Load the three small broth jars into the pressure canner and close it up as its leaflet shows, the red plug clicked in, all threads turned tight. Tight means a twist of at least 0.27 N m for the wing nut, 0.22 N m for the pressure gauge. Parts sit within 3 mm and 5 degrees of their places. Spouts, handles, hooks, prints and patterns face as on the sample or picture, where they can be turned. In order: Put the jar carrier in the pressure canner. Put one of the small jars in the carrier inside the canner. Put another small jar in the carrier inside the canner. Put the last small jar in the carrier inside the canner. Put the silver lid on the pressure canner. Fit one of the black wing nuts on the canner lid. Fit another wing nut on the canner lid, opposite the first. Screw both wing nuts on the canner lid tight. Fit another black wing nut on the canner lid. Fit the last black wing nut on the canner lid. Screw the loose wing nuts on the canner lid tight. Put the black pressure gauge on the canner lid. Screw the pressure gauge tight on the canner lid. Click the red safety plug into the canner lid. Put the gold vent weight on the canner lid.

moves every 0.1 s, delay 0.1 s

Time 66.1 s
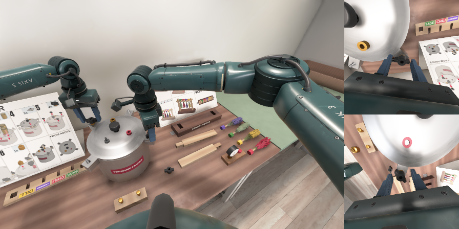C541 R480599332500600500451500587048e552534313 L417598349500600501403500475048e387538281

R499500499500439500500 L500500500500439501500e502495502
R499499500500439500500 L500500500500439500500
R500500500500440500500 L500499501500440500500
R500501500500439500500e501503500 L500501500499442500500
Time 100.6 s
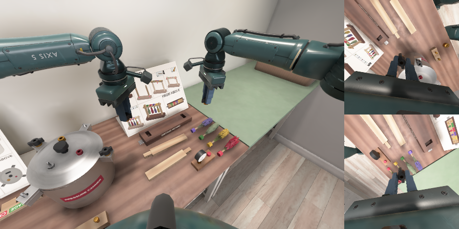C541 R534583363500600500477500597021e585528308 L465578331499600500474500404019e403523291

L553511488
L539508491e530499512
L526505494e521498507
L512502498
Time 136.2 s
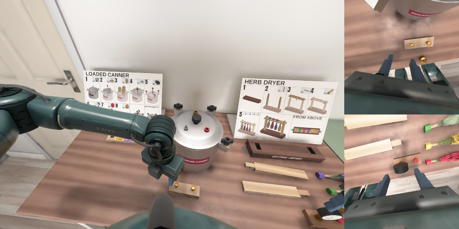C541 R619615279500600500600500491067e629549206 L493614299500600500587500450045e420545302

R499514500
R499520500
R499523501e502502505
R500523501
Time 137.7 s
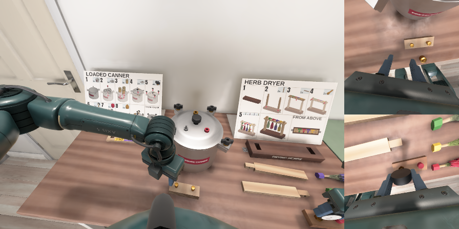C541 R619629280500600501600500491048e631549210 L493614299500600500587500450045e420545302

R499483501
R495466504e498501495
R490454507e499504499
R483448514
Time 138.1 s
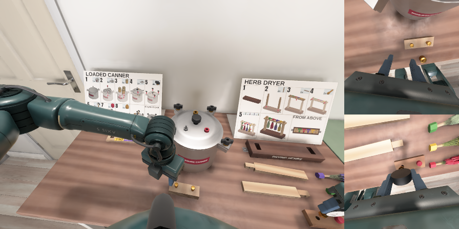C541 R617619281500600501600500491048e630549208 L493614299500600500587500450045e420545302

R477451520
R469458527
R462466532
R458475536
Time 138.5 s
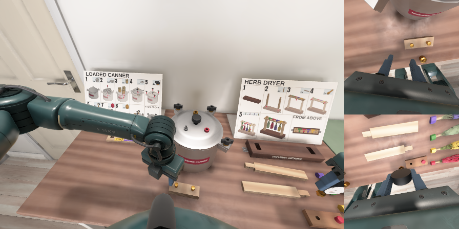C541 R606600290501600500600499491048e633548217 L493614299500600500587500450045e420545302

R454480539
R453484539
R453484540
R454485539
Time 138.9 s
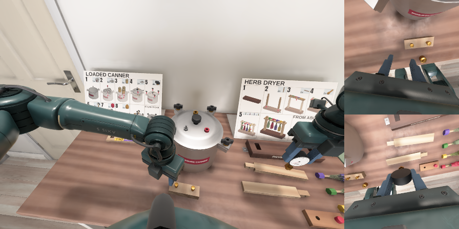C541 R587592305501600500600499491048e635541244 L493614299500600500587500450045e420545302

R454485539e480478562
R454485539e475478558
R453484540e469480556
R453485539e465482551
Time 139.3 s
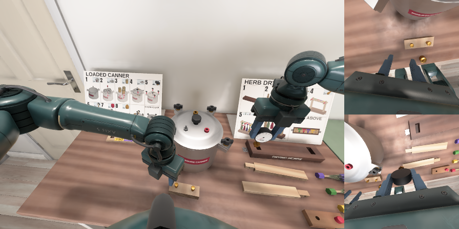C541 R568585322501600500600499491048e627533271 L493614299500600500587500450045e420545302

R453485539
R454485539501499500500
R453485539
R454485539
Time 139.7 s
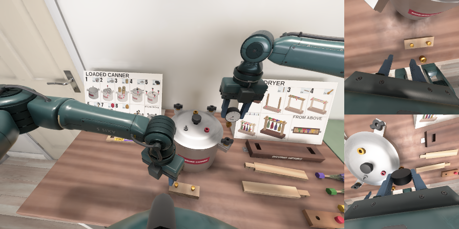C541 R548579338501600500600499492048e610526292 L493614299500600500587500450045e420545302

R455486538
R458493535
R464500531e457499520
R476507522e471501512
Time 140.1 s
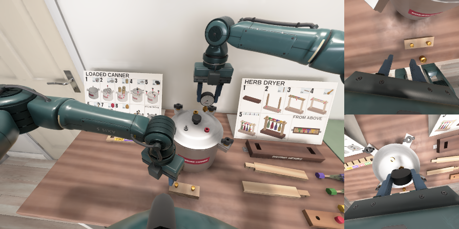C541 R529575353501600500600499492048e590523305 L493614299500600500587500450045e420545302

R487509512e485504506
R496507505e494504503
Re500502500
hold
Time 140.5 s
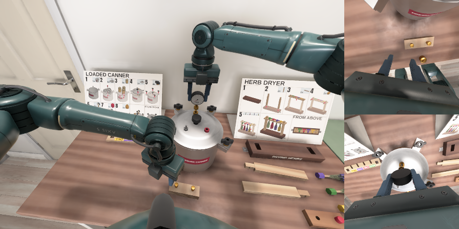C541 R524578358501600501600499492048e580525309 L493614299500600500587500450045e420545302

hold
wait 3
R501500501
hold
hold
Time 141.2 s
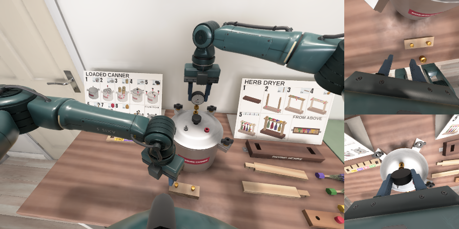C541 R524578358501600501600499492048e581525309 L493614299500600500587500450045e420545302

hold
R500501500
R500503501
R500505501
R500507501
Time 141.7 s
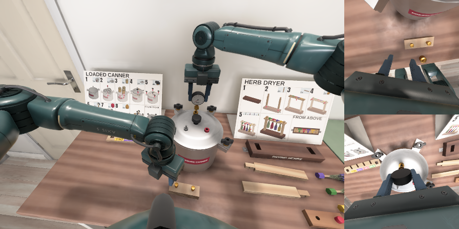C541 R524579358501600501600499492048e581525309 L493614299500600500587500450045e420545302

R500508501
R501508500
R501506500
R500503500
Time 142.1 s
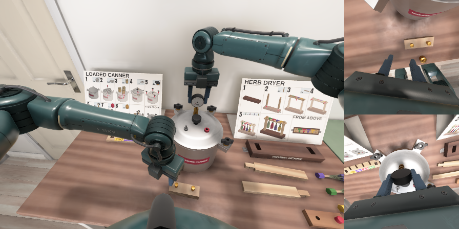C541 R524582358501600501600499492048e581527309 L493614299500600500587500450045e420545302

hold
hold
R500501500
R500502500
R500502500500504500500
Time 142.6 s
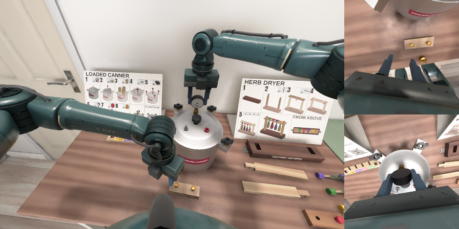C541 R524583358501600501600499492048e581527309 L493614299500600500587500450045e420545302

R500502500500510500500
R500502500500521500500e500497499
R500502500500532500500
R500502500500546500500
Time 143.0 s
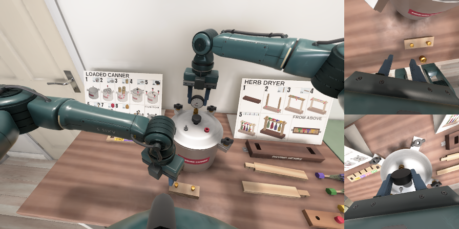C541 R524583358501600501596499471048e581527309 L493614299500600500587500450045e420545302

R500502500500555500500e499496499
R500502500500560500500
R500502500500560500500
R499502500500552500500e497495500
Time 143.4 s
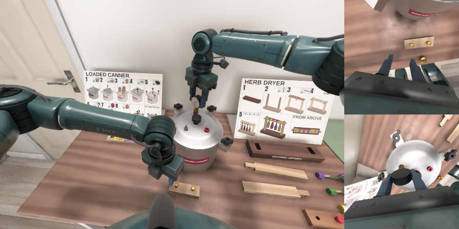C541 R524583358501600500548499412048e580525309 L493614299500600500587500450045e420545302

R499502500500541500500
R499502500500523500500
R500502500500509500500
hold
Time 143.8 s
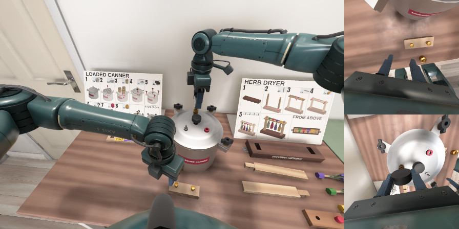C541 R524583358501600499501499400048e579524309 L493614299500600500587500450045e420545302

hold
R500502500500480500515
R500502500500458500500
R500502500500445501500e503505500
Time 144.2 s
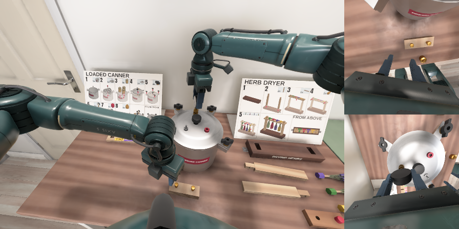C541 R524583358501600499519499402054e579524309 L493614299500600500587500450045e420545302

R501500500500441501500
R501499500500439501500
R501500500500438501500e503504500
R500501500500439500500
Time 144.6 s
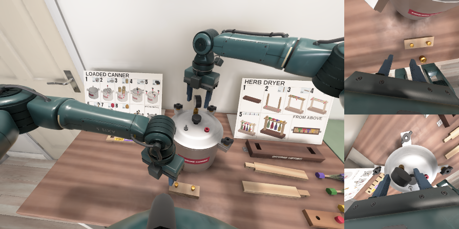C541 R524583358500600500586500449063e581526309 L493614299500600500587500450045e420545302

R500500501500439500500
R499500500500438500500e499503501
R500500500500438500500
R500500500500440500500
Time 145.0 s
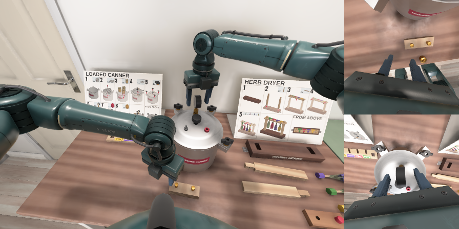C541 R524583358500600500594501534063e581528309 L493614299500600500587500450045e420545302

R500500500500440500500e499502501
R500500501500440500500
R500500500501439500500
R500500500500438500500
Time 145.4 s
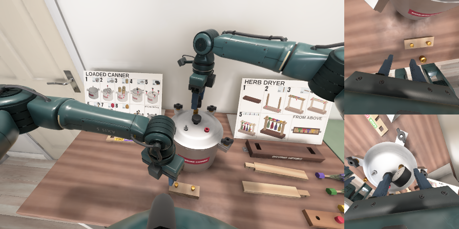C541 R524583359500600499534501594063e581529309 L493614299500600500587500450045e420545302

R500500500500438500500e500501500
R499500500500440500500
R499500500501439500500
R500501500500440500500e499503501
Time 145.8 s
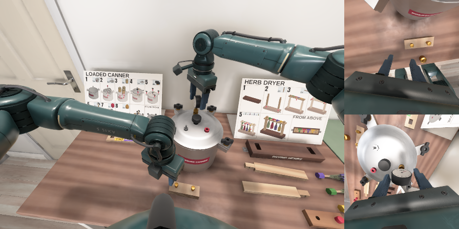C541 R524583358500600499449501586063e581531310 L493614299500600500587500450045e420545302

R500500500500440500500
R500500500500443500500
R500500499500449500500e502501499
R501500500500469500500
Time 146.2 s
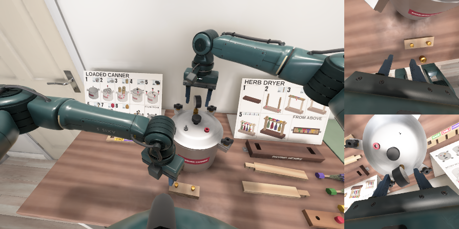C541 R524583358500600499402500519063e581532310 L493614299500600500587500450045e420545302

hold
hold
hold
R500500500500500500460
R500500500500500500460
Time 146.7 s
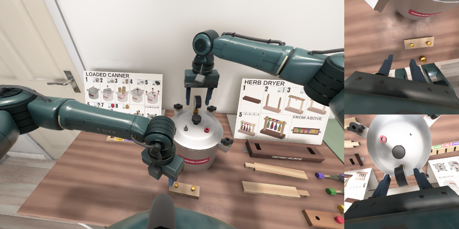C541 R524583358500600499400500501063e581532310 L493614299500600500587500450045e420546302

R500500500500500500460
R500500500500500500460
R500500500500500500460
R500500500500500500465
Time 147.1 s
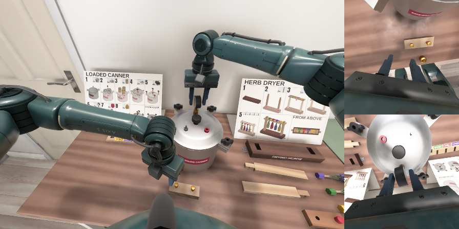C541 R524583358500600499400500501035e581532310 L493614299500600500587500450045e420545302

hold
hold
hold
hold
R500500500500511500500
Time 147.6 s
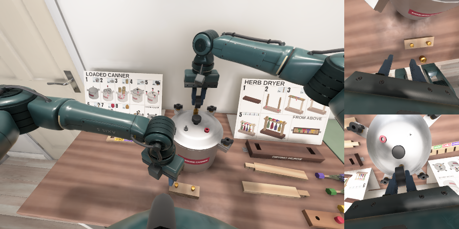C541 R524583358500600499400500500019e581532310 L493614299500600500587500450045e420545302

R501500500500531500500
R501500500500548500500e501497499
R501501500500556500500
R501501500500560500500
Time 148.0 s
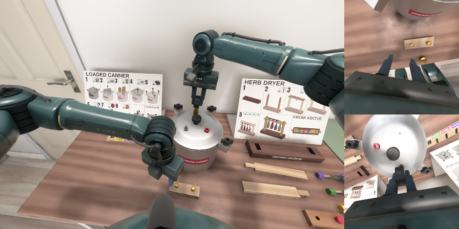C541 R524583358500600499408500539019e581532310 L493614299500600500587500450045e420545302

R501501500500561500500e500497500
R501501500500561500500
R501501500500561500500
R501501500500560500500e501497499
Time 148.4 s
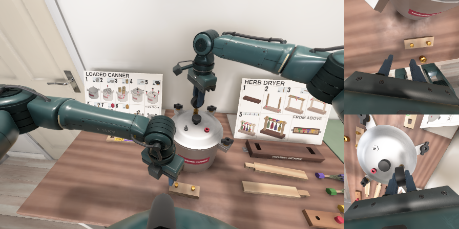C541 R524583358500600500470500596019e581531310 L493614299500600500587500450045e420545302

R501501500500561500500
R501501500500562500500
R501501500500562500500e500494499
R501501500500561500500
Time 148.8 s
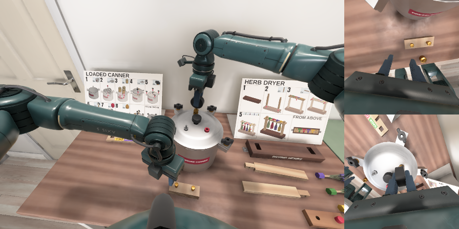C541 R524583358500600500554500584019e581530310 L493614299500600500587500450045e420545302

R501501500500560500500
R501501500500561500500
R501501500500561500500e500495499
R501501500500561500500
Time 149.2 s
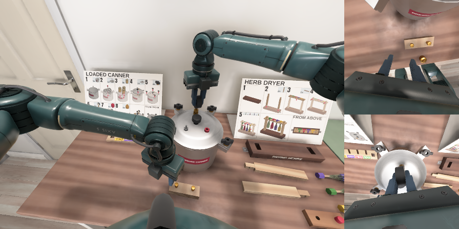C541 R524583358500600500599500512019e581528309 L493614299500600500587500450045e420545302

R501501500500560500500
R501501500500561500500e499494499
R502501500500561500500
R502501500500560500500
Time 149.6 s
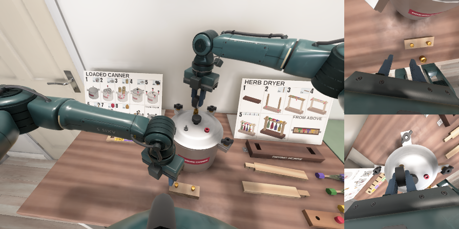C541 R524583358500600500573500431019e581526309 L493614299500600500587500450045e420545302

R501501500500556500500e499495499
R501501500500542500500
R501501500500521500500
hold
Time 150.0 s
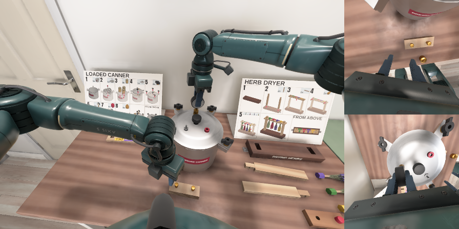C541 R524583358500600500504500400019e580524309 L493614299500600500587500450045e420545302

hold
R502501500500499500540
R502501500500499500540
R501501500500500500540
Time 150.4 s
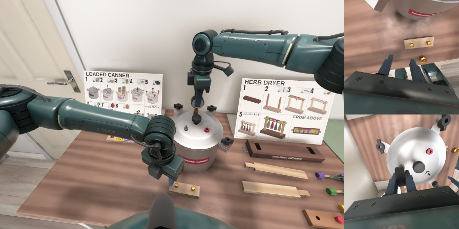C541 R524583358500600500499500400020e580524309 L493614299500600500587500450045e420545302

R499500500500500500534
hold
hold
hold
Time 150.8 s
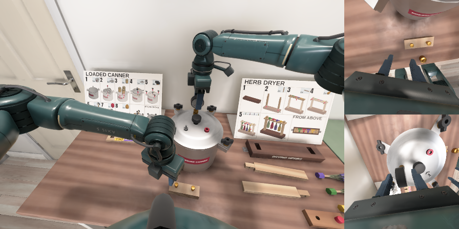C541 R524583358500600499499499400056e580524309 L493614299500600500587500450045e420545302

hold
R500499500500496500500
R500499500500479500500
R500500500500460501500
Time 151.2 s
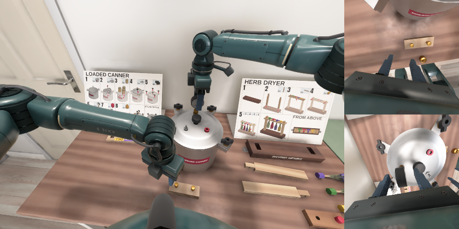C541 R524583358500600499501499400063e580524309 L493614299500600500587500450045e420545302

R500500500500447501500e502503500
R500500500500441500500
R500499500501440500500
R500500500500439500500e500503501
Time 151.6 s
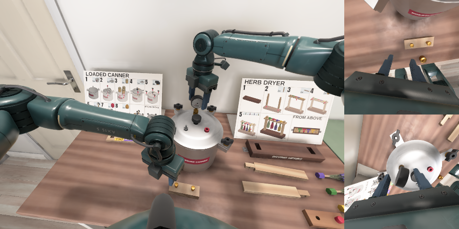C541 R524583358500600500564500423063e580526309 L493614299500600500587500450045e420545302

R500500500500440500500
R499500500500439500500
R500501500500439500500
R500500500500439500500e501504500
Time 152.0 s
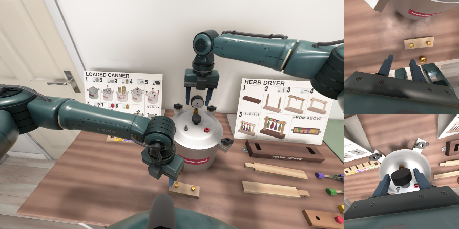C541 R524583358500600500600500502063e581528309 L493614299500600500587500450045e420545302

R501500500500439500500
R500499500500439500500e500501500
R500500500500440500500
R499500500500439500500
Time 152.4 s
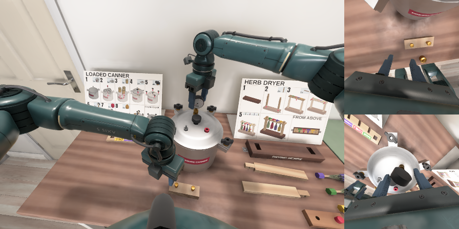C541 R524583358499600499563501578063e581530309 L493614299500600500587500450045e420545302

R500501500500439500500e500502500
R500500500501439500500
R500500500501439500500
R500500500500440500500e500502500
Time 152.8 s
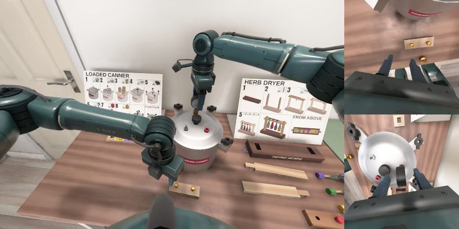C541 R524583358500600499479501598063e581531310 L493614299500600500587500450045e420545302

R499500500500440500500
R499500500500440500500
R500500500500443500500e500501500
R501500500500449500500
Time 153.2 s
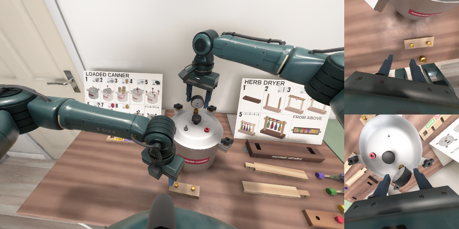C541 R524583358500600499412500548063e581532310 L493614299500600500587500450045e420545302

R500500500500469500500
R500501500500488500500
hold
R500500500
